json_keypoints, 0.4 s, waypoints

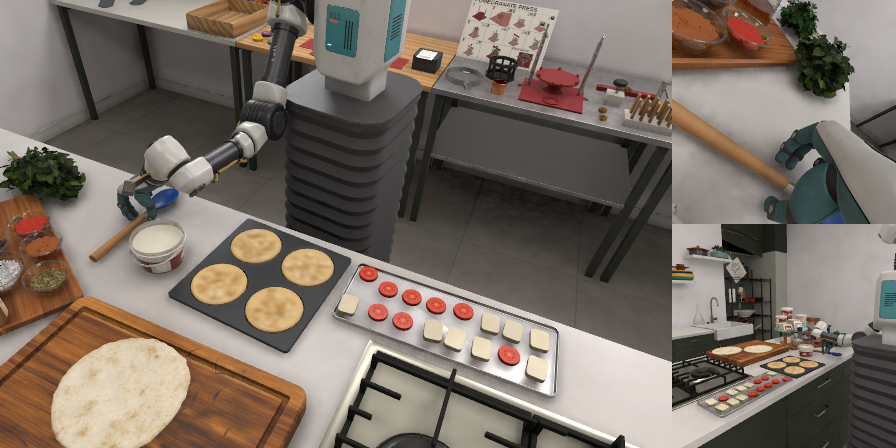R 539 -271 15, 0 0 -100, 12 -99 0, 39, tips 15 19 124, 24 74 125, 6 74 125, -10 40 66, -21 39 60. Base. Camera 1087 539 758, -68 -35 -64, -50 87 6
{"arm": {"points": [538.6, -270.7, 134.7, 535.3, -241.3, 14.7, 542.2, -300.3, 14.8], "thumb": [14.8, 19.4, 124.3], "index": [23.8, 73.9, 125.5], "middle": [5.9, 73.8, 125.4], "ring": [-10.2, 40.2, 66.2], "little": [-20.9, 39.3, 59.6]}, "base": [0.0, 0.0, 0.000]}

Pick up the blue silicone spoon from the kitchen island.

{"arm": {"points": [538.5, -270.0, 134.9, 535.6, -243.9, 14.9, 541.7, -296.3, 14.9], "thumb": [14.8, 24.4, 124.3], "index": [23.8, 68.9, 125.5], "middle": [5.9, 68.8, 125.4], "ring": [-10.3, 40.3, 66.2], "little": [-20.7, 39.5, 59.2]}}
